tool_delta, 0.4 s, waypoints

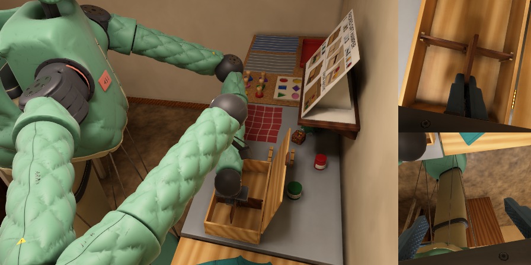R -66 631 590, -42 90 8, -16 1 -99, 110. L 40 989 756, 11 91 39, 96 0 -29, 4. Base. Camera 1129, -6 65 76, 100 10 0

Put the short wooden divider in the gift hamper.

R500500500 L487501530500492499496 B500500500
